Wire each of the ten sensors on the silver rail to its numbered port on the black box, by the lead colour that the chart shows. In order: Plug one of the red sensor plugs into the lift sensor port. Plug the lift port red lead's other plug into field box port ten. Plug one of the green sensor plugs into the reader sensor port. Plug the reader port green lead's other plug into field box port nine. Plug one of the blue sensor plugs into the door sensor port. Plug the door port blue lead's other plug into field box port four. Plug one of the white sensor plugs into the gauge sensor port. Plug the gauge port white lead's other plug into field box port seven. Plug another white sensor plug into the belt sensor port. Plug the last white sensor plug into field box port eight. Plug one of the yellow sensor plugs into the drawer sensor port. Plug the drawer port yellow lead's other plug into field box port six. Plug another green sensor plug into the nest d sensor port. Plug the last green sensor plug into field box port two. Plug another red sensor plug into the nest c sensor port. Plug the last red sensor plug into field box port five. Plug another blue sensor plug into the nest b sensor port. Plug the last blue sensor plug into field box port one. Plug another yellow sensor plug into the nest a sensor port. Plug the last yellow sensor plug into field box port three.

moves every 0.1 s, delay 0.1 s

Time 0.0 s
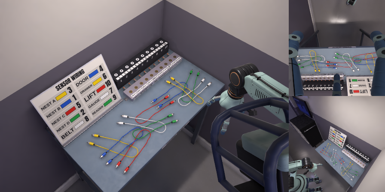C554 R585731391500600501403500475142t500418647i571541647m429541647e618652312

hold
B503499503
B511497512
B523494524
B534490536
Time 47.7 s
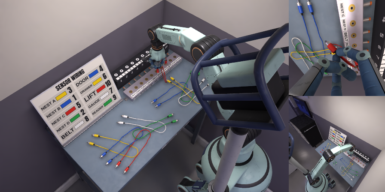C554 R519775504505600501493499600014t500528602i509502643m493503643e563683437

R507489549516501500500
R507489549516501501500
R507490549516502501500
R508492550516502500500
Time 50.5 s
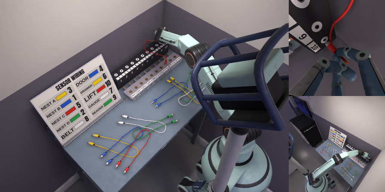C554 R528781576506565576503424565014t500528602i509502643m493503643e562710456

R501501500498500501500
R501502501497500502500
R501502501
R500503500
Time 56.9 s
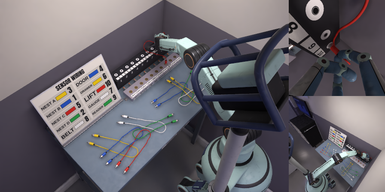C554 R528786574507558581502418558016t500528601i505507643m492506643e561710455

R501497501t500500501
hold
Rt500500499i486498492m515497491
Rm515498491
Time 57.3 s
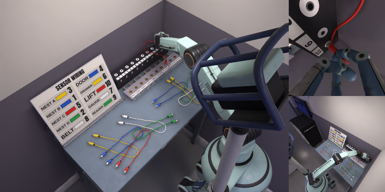C554 R528785575507559581502419559013t500528602i506503643m492502643e561710455

hold
Ri505503501m496503500
Ri508505499m492505499
Rt500500501
Ri510505501m489506502
Rt500500502i505503504m496503504
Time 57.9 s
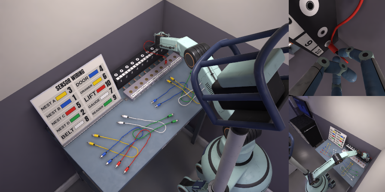C554 R528785575507559581502419559019t500528600i510506642m488505642e561709455

Ri502501504m500501504
hold
Rt500500498
Ri499499501
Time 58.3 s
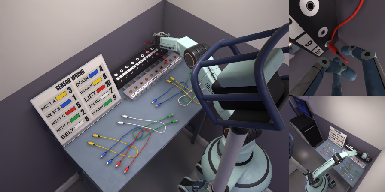C554 R528785574507559581502419559027t500528603i516509646m484509646e561709455

hold
hold
R499495488
R498489476499499499500t500500501
R499486469498493493500t500500502
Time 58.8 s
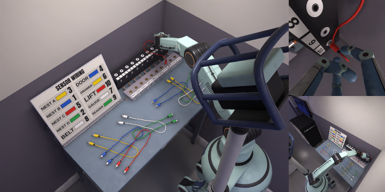C554 R528784573507559581502419559026t500528600i515509647m484508646e561707454

R503489467496487487500m501500501
R508492468494483484500
R512494470493481482500
R516497472493481481500
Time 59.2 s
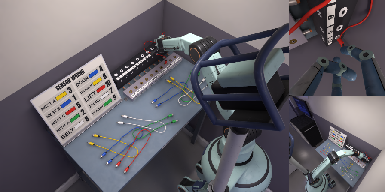C554 R530779557502562578474425561026t500528602i515509647m485508647e563693446

R518499474493480481500
R519500475493480481500
R520501475493480481500
R520502475493480481500
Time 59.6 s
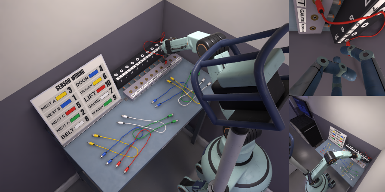C554 R537778546498569572437443553026t500528602i515509647m485508647e569682440

R521503476494481482500
R521504476494481482500
R522505477493481481500
R522506478493481481500
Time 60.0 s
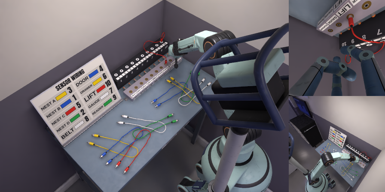C554 R546780535498576566411468534026t500528602i515509647m485508647e574675435

R522506478493480481500
R522506479493480481500
R522507480493480481500
R522508481494480481500
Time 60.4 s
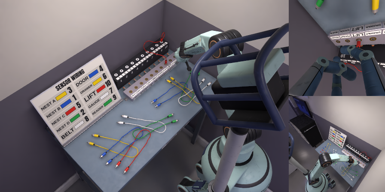C554 R556782526502581558400498507026t500528602i515509647m485508647e578671431

R522508482494481482500
R522509483493481481500
R522510484493480481500
R521511485494480481500
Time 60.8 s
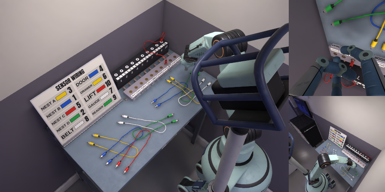C554 R565786519508584553405522480026t500528602i515509647m485508647e580669429

R521512487494480481500
R521513489494481481500
R520514491494481482500
R518517494494481482500
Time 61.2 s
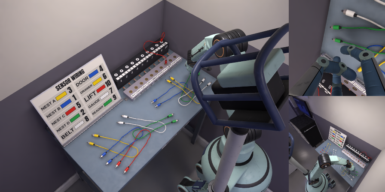C554 R576792512518585549428546448026t500528602i515509647m485508647e581669430

R517519498494481482500
R513519503495485485500
R510518506497490490500
R506516507499494495500
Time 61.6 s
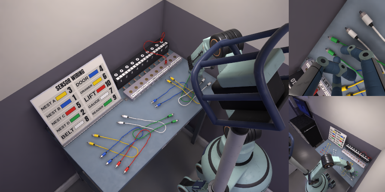C554 R582799512526584548454555430026t500528602i515509647m485508647e580674436

R504513507500498498500
R502508505
hold
hold
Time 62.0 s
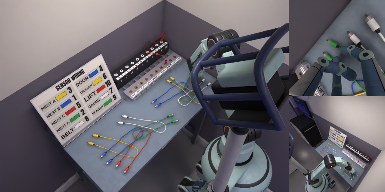C554 R584804515527583549460556427026t500528602i515509647m485508647e579678441

hold
R502503502
R503506504
R503509506500499501500
R503509506
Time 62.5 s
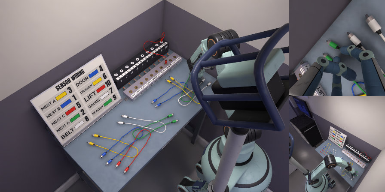C554 R585806516527583549460556427026t500528602i515509647m485508647e579679442

R504510506
R503509506
R502509504
R501508502
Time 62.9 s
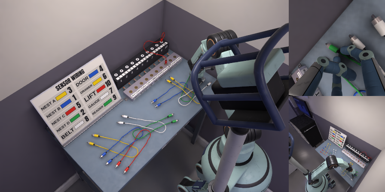C554 R586810518526583549460556427026t500528602i515509647m485508647e580682445

R501506501
R501507501m499502500
Ri501504502m498505501
R500505501i502507503m496509502
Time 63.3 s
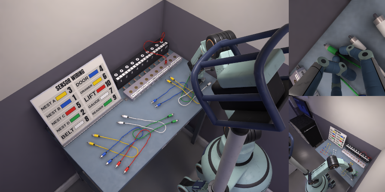C554 R587812519526583549460556427022t500528603i514505645m486505645e579684447

Ri504512504m495513503
Ri505515505m493516505
Rt500500499i492504501m508504501
Ri482494490m517494491
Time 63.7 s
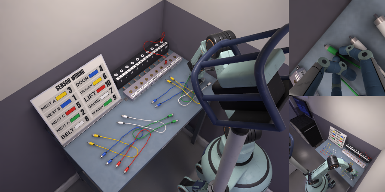C554 R587812519526583550460556427023t500528603i513506645m486507645e579684447

hold
Ri490497494m510498494
Ri490501496m509502497
Rt500500501m508503497
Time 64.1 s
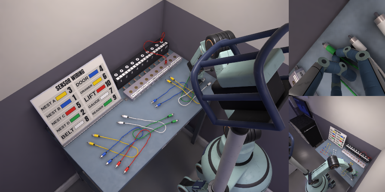C554 R587813519526583549460556427014t500528601i508502643m491502642e579685447

Ri489501496
hold
hold
hold
